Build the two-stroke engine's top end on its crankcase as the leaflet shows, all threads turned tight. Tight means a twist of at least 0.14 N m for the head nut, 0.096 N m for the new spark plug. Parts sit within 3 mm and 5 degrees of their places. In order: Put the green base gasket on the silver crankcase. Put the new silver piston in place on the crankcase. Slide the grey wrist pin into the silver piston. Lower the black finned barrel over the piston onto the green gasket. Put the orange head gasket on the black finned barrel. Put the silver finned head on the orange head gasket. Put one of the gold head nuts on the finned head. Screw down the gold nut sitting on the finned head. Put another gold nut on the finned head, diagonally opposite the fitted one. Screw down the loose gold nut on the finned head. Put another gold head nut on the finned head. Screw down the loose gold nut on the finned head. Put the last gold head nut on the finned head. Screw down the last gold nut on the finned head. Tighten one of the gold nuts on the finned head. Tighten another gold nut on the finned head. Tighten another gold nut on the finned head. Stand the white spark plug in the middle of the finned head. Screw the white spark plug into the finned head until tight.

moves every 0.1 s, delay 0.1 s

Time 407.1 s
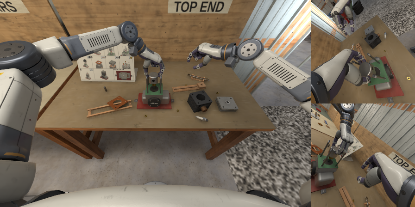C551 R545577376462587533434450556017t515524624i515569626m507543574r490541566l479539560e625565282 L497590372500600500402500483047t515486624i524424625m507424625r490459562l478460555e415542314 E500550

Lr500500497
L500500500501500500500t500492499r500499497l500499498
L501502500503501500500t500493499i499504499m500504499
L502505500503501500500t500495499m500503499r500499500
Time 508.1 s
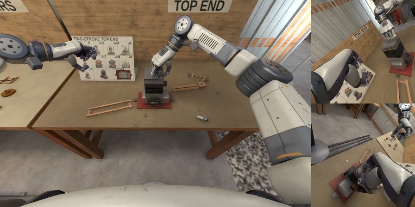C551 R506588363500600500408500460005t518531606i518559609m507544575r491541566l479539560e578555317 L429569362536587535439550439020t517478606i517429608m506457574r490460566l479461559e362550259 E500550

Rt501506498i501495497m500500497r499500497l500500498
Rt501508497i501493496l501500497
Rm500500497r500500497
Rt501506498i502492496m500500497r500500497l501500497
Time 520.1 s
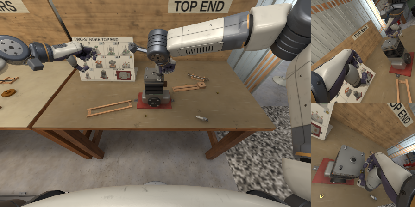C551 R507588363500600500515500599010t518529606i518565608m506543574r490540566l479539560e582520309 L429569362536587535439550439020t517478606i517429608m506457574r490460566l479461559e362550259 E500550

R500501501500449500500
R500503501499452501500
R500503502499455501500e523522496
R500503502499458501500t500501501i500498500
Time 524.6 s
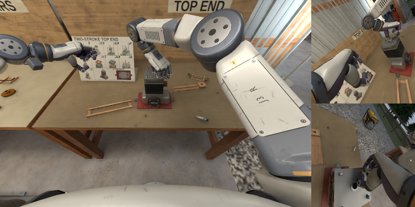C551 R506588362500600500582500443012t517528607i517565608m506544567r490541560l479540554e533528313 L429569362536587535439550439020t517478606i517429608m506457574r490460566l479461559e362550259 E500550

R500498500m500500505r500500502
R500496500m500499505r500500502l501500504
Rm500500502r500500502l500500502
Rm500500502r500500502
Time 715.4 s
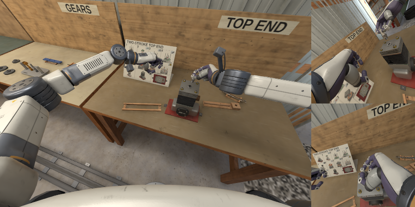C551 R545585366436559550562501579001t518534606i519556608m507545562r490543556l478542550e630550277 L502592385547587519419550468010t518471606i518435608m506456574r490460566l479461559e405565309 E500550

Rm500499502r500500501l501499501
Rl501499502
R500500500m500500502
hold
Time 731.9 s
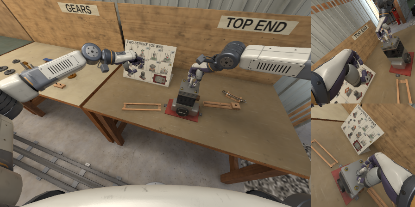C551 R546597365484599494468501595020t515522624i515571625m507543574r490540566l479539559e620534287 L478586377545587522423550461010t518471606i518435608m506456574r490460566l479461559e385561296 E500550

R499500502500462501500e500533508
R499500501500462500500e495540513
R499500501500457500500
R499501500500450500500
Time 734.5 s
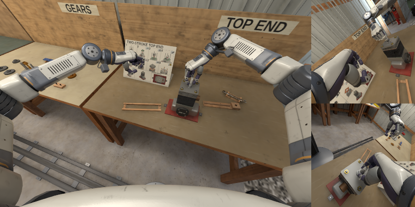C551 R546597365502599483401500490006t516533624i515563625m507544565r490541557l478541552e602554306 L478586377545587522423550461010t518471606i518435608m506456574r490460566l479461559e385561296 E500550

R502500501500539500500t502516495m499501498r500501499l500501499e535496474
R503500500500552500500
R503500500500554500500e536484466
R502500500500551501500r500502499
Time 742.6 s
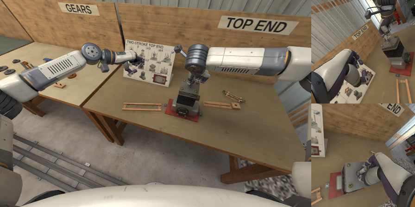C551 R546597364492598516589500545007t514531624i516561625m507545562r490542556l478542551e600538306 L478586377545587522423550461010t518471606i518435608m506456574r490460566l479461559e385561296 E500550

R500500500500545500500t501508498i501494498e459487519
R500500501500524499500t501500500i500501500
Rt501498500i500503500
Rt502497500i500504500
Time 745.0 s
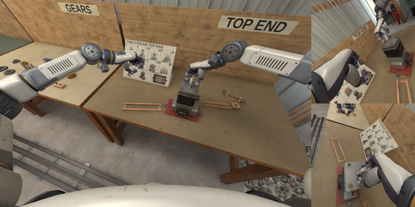C551 R546597365489599487426501568019t515523624i516571626m506543574r490540566l479539560e619548291 L478586377545587522423550461010t518471606i518435608m506456574r490460566l479461559e385561296 E500550

R498501501500448500500
R497501500500444500500
R497499500500448500500t500505500i500494500
R498499500500467500500
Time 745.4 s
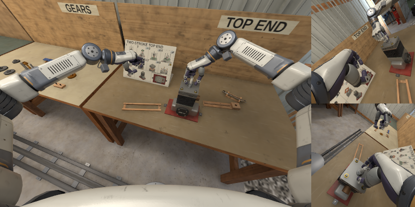C551 R546598365500598482400500501018t515524624i515570626m506543574r490540566l479539560e605556304 L478586377545587522422550461010t518471606i518435608m506456574r490460566l479461559e385561296 E500550

Ri500493499
Rt500504500i500493499
hold
Rt500504500i500501500
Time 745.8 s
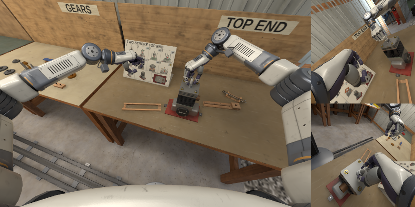C551 R546597365502598483401500490010t515529624i515564626m506543574r490540566l479539560e602556306 L478586377545587522423550461010t518471606i518435608m506456574r490460566l479461559e385561296 E500550

R500501500500500500500t500504500i500500499
hold
R500500500t500502499i501495499m500500499
Rt501508497i502488497m500500497r500500497l500500498
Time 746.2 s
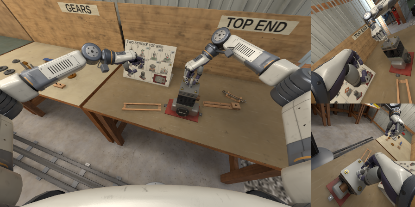C551 R546597365502598483401500490008t515531624i515565625m506543575r490540566l479539560e602556306 L478586377545587522423550461010t518471606i518435608m506456574r490460566l479461559e385561296 E500550

Rt501514495i502482495
Rt501515495i502483495m500500497r500500497l501500497
Rm500500497r500500497
Rt502516495m500500497r500500497l501501497
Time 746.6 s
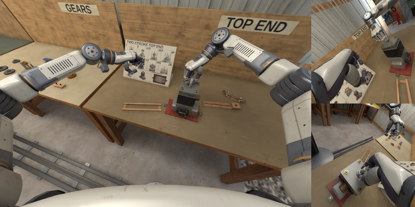C551 R546597365502598483401500490006t515532624i515562625m506543571r490540563l479539557e602556306 L478586377545587522423550461010t518471606i518435608m506456574r490460566l479461559e385561296 E500550

Rm500500497r500500497
Rt502515495m500500497r500500497l500500498
Rm500500497r500500497l500500498
hold
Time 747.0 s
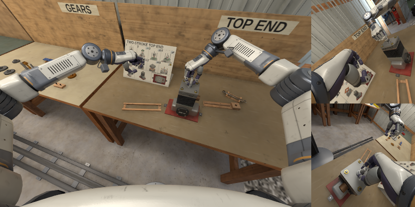C551 R546597365502598483401500490006t515532624i515562625m506544567r490540559l479540553e602556306 L478586377545587522423550461010t518471606i518435608m506456574r490460566l479461559e385561296 E500550

Rm500500497r500501498l500501498
R501500500
hold
Rm500501498r499501499l500501499
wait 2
R502500501500522499500r500501499e521496485
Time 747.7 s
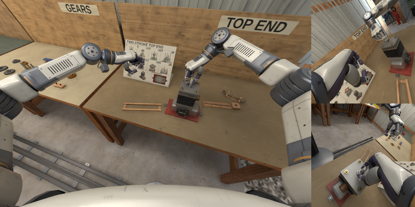C551 R546597365502598483401500490007t515532624i515563625m506545563r490541557l478542551e602556306 L478586377545587522423550461010t518471606i518435608m506456574r490460566l479461559e385561296 E500550

R503500501500544499500
R504500499501555500500
R504500499501556501500e538486464 Le500500500
R503500500501551501500e528480471
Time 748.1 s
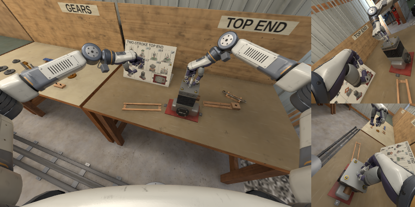C551 R546598365493599484411501546007t516532624i515563625m506545563r490542556l478542551e617553294 L478586377545587522423550461010t518471606i518435608m506456574r490460566l479461559e385561296 E500550

R503500499500545500500
R502500499500542500500
R502500499500541500500e505484492
R502500499500540500500
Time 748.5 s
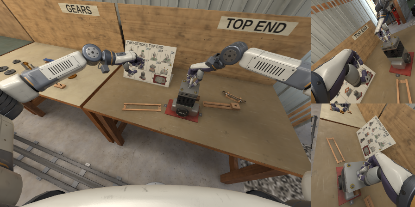C551 R547598365485598492456501590007t516532624i515562625m506545563r490542556l478542551e623547287 L478587377545587522423550461010t518471606i518435608m506456574r490460566l479461559e385562296 E500550

R502500499500541500500e494487505
R501501499500544500500
R501500499500547499500
R501500499500551500500e473492527
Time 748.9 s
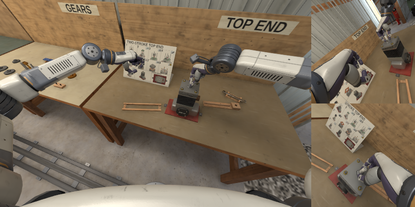C551 R547598365483598501506500600007t517532624i515562625m506545563r490542556l478542551e621543289 L478586377545587522423550461010t518471606i518435608m506456574r490460566l479461559e385561296 E500550

R500501500500555500500t499515495r500501500
R500500500500556499500e457493535
R500500500499557499500
R500501500499557500500e452495530
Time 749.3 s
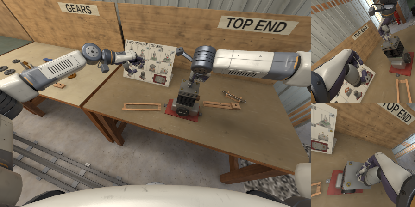C551 R547597365489598514579500562008t515530624i516561625m506545562r490543556l478542551e602540305 L478586377545587522423550461010t518471606i518435608m506456574r490460566l479461559e385561296 E500550

R500501500499553500500t501513497i502490497e452482523
R500500500500535499500t501505499i500497499
R501500500t502499500i500501500
Rt502497500i499503500
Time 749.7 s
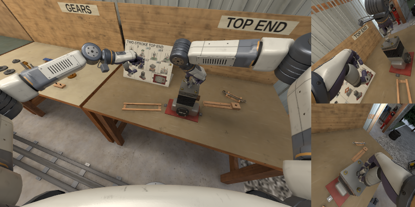C551 R547597365500598518600499506009t513529624i516561625m506545562r490543556l478542551e590535311 L478586377545587522423550461010t518471606i518435608m506456574r490460566l479461559e386561296 E500550

Rt502495500i500505500
Rt502494500i500508500m500499505r500499502l500500503
Rt502495500i500507500m500499504r500498506l500499503
Rt501498500m500499509r500499504l501498506
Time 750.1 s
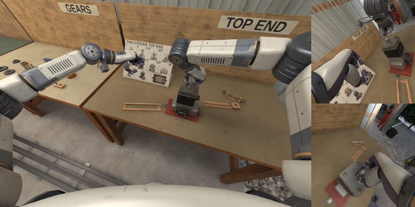C551 R547597365499598518600500505018t515523624i515568625m506544565r490542557l478541552e589536311 L478586377545587522423550461010t518471606i518435608m506456574r490460566l479461559e385561296 E500550

R499500500500496501500t500501500m500500506l500499503
R501500500500478501500m500500506r500500502l500500503e516493491
R502500501500458500500m500500502l500500502
R503500500500447500500m500500502r500500502
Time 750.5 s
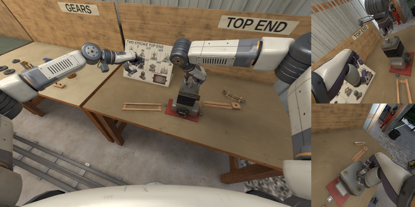C551 R547598365495598517597500525020t516522624i515571625m506543573r490541562l478540557e596534307 L478586377545587522423550461010t518471606i518435608m506456574r490460566l479461559e385561296 E500550

R502500500500444500500r500500502e547501469
R502500501500443500500r500500502l500500501
R500500502500444500500r500500502e541506466
R500500502500447501500
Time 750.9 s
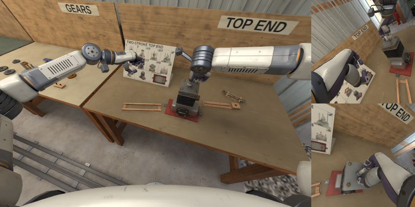C551 R547598365486599508550500586019t516523624i515571625m506543574r490541564l478540559e613535295 L478586377545587522423550461010t518471606i518435608m506456574r490460566l479461559e385561296 E500550

R500499502500451501500r500499501l501499501e525505475
R501500502500455501500r500499501e516501482
R500499502500459501500
R499500502500461501500
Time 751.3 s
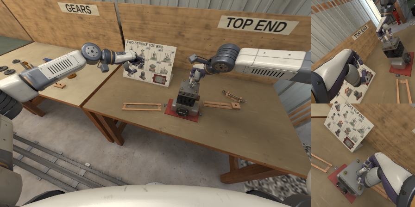C551 R547598365484599497485501599019t516523624i515571625m506543574r490540566l479539560e620536288 L478586377545587522423550461010t518471606i518435608m506456574r490460566l479461559e385561296 E500550

R499499503501462501500
R500500502501462501500e499526507
R499500501500462500500e495536512
R499501501500458500500e487541520
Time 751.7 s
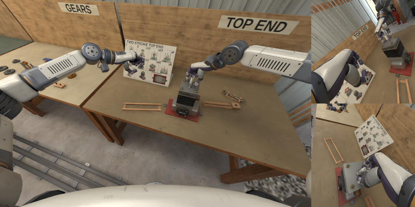C551 R547597365487599489437500577019t516523624i515571625m506543574r490540566l479539560e620546290 L478586377545587522423550461010t518471606i518435608m506456574r490460566l479461559e385561296 E500550

R499501501500451500500
R498501501500445500500
R496499501500443500500
R496499500500457500500t500504500i500496500
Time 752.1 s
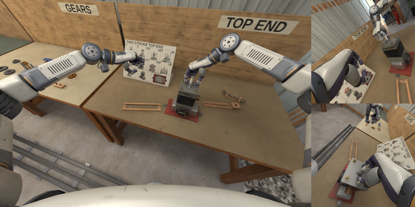C551 R546598365497598483402500518019t516523624i515571625m506543574r490540566l479539560e607556302 L478586377545587522422550461010t518471606i518435608m506456574r490460566l479461559e385561296 E500550

R498499499500478500500
Rt500504500
Rt499504500i499496500
Rt499504500
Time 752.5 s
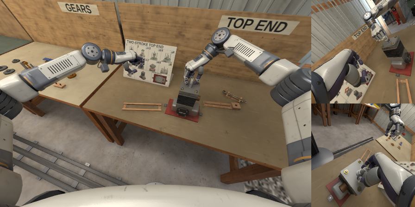C551 R546597365502598483401500489014t516527624i515567625m506543574r490540566l479539560e602556306 L478586377545587522423550461010t518471606i518435608m506456574r490460566l479461559e385561296 E500550

Rt499504500i500496500
Rt500504500i501500500
Rt500504500i500501500
Rt501500500i500498500
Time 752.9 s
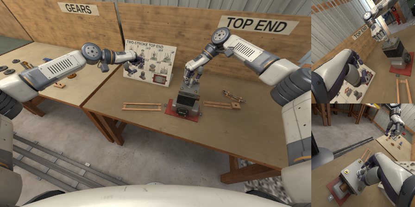C551 R546597365502598483401500489009t515531624i516566625m506543574r490540566l479539560e602556306 L478586377545587522423550461010t518471606i518435608m506456574r490460566l479461559e385561296 E500550

Rt501506498i501491498m500500499r500500499l500500499
Rt501511496i502486496m500500497r500500497l500500497
Rl501500497
Rt501511497m500500497r500500497
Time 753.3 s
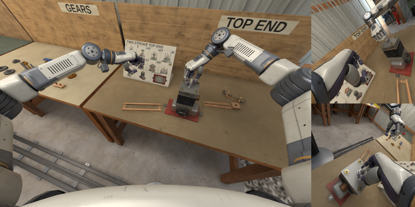C551 R546597365502598483401500489006t515532624i516564625m506543573r490540565l479539559e602556306 L478586377545587522423550461010t518471606i518435608m506456574r490460566l479461559e385561296 E500550

Rm500500497r500500497l501501497
Ri501488497m500500497
Rt501512497m500500497r500500497l500500498
Ri502487496m500500497r500500497l500500498
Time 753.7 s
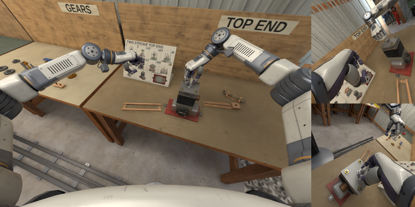C551 R546597365502598483401500489006t515533624i515564625m506543568r490540561l479540555e602556306 L478586377545587522423550461010t518471606i518435608m506456574r490460566l479461559e385561296 E500550

R501500501500505500500t501513496m500500497l500500498
R502501501500524500500i502486496m500500497r500501498l500501498e523497484
R503501500500544500500
R503500500501555500500t501515495i502485495m500501498r499501499l500501499
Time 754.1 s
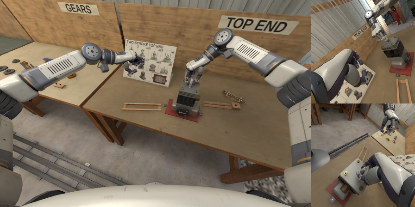C551 R547598365497598482402501520006t516533624i515564625m507544564r491541558l479540552e610555300 L478586377545587522423550461010t518471606i518435608m506456574r490460566l479461559e385561296 E500550

R503500500501555500500t501515495i502484495r499501499l500501499e536485465 Le500499500
R502501500501550501500m500501499
R502501500500545501500r500501499l500501499
R502500500500541500500e509483488
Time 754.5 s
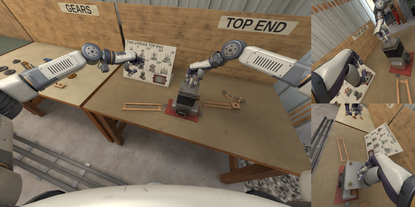C551 R547598365486598489439500579006t516533624i515563625m507545563r490542557l478541551e622550289 L478586377545587522423550461010t518471606i518435608m506456574r490460566l479461559e385561296 E500550

R502501500500540500500
R502501500500540500500e499483499
R502501500500542500500
R501501500500545499500
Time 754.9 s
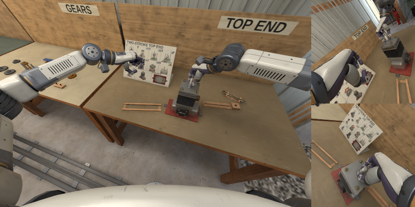C551 R547598365483598498491500600007t517532624i515563625m507545563r490542556l478542551e622543288 L478586377545587522423550461010t518471606i518435608m506456574r490460566l479461559e385561296 E500550

R501501500500548500500
R501501500500552500500t499516495r500501499e473491527
R501501500500555500500
R501501500500557499500
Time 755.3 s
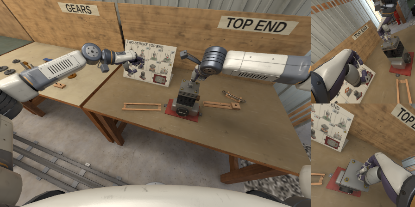C551 R546598365484598509550500586007t516531624i515562625m507545563r490542556l478542551e615541295 L478586377545587522423550461010t518471606i518435608m506456574r490460566l479461559e385561296 E500550

R500501500499557499500e453497534
R500501500499556499500e450491530
R500501500499552500500t500512496i501491497e452482523
R501501500499533500500t501504499i501497499
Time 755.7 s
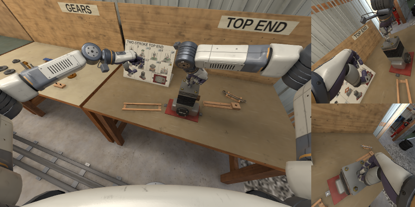C551 R546598364497598518599500517008t514530624i515561625m507545563r490543556l478542551e593537310 L478586377545587522423550461010t518471606i518435608m506456574r490460566l479461559e386561296 E500550

Rt501499500i500502500
Rt502497500i500504500
Rt502495500i500506500r500500501
Rt502494499i500507500m500498504r500499502l500499501
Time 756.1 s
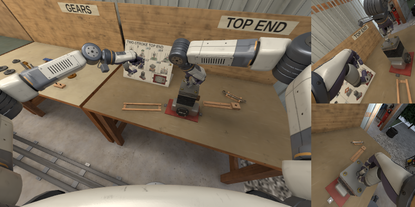C551 R547598365499598518600500505015t514525625i516565625m507545563r490543556l478542551e589536311 L478586377545587522423550461010t518471606i518435608m506456574r490460566l479461559e385561296 E500550

R499501501500500500500m500498507r500498506l501498505
Rt500498500m500499509r500499504l500498504
R499500500500495500500t499500500i499502500r500499506l501499506
R501500500499476500500m500501504r500499505l500499504e518494490
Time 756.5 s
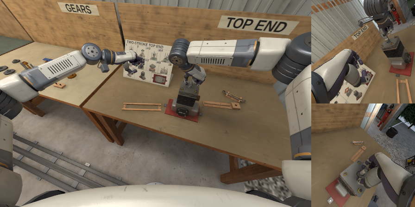C551 R547598365499598518600500506020t515521624i516570625m507543571r490541561l478540555e589536311 L478586377545587522423550461010t518471606i518435608m506456574r490460566l479461559e385561296 E500550

R502500500499456500500t500501500l501499504
R503500500500446501500l500500502e545493472
R502500500500444501500m500500501r500500501
R501500501500444501500
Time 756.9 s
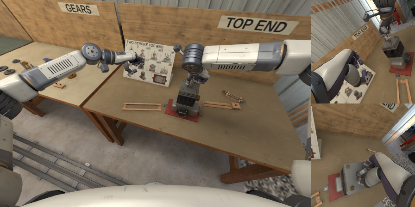C551 R547598365489599513579500562020t515522624i515571625m507543573r490540565l479539559e601534304 L478586377545587522423550461010t518471606i518435608m506456574r490460566l479461559e385561296 E500550

R500500502500445500500e542509466
R500500502501447501500
R500499502501451501500e524502475
R501499502500455501500
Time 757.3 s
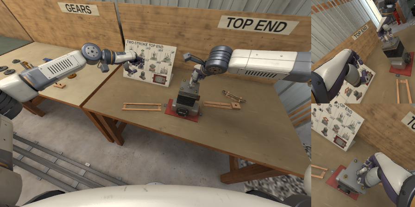C551 R547598365483599500506501600020t515522624i515571625m507543574r490540566l478539560e619537289 L478586377545587522423550461010t518471606i518435608m506456574r490460566l479461559e385561296 E500550

R500499502500459501500
R499500502500462501500
R500500503501463501500
R499499503501463501500e499524506
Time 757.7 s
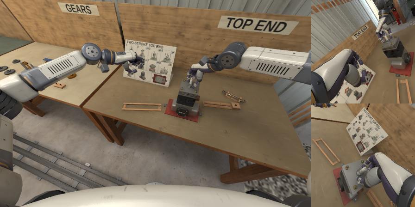C551 R546598365485599492458501591020t515522624i515571625m507543574r490540566l478539560e621539287 L478586377545587522423550461010t518471606i518435608m506456574r490460566l479461559e385561296 E500550

R499500502500462500500e494534512
R499501501500457500500e486538520
R499501501500450500500
R498501500500445500500
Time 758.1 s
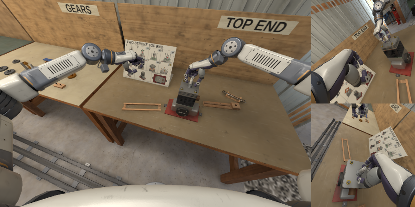C551 R547598365493598484411501545020t515522624i515571625m507543574r490540566l478539560e615553295 L478586377545587522422550461010t518471606i518435608m506456574r490460566l479461559e385561296 E500550

R496499500500444500500t500502500i500499500
R497499500500459500500t500504500i500496500
R498499500500480500500t500504500
Rt500504500
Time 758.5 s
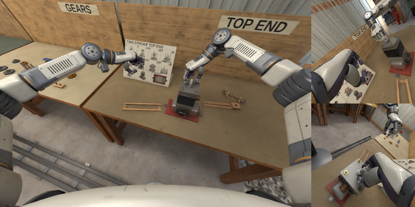C551 R546598365501598482401500490015t515526624i515569625m507543574r490540566l478539560e602556306 L478586377545587522423550461010t518471606i518435608m506456574r490460566l479461559e386561296 E500550

Rt500504500i500496500
hold
Rt499503500i500496500
Rt500503500i500501500
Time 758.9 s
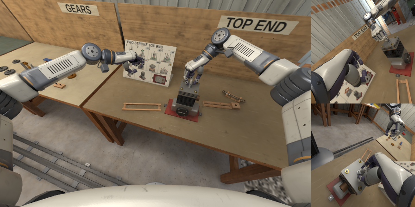C551 R546598365502598482401500489010t515530624i515566625m507543574r490540566l478539560e602556306 L478586377545587522423550461010t518471606i518435608m506456574r490460566l479461559e385561296 E500550

Rt500503500
Rt500504500
Rt501504499i501494499
Rt501509497i502488497m500500497r500501498l500500498
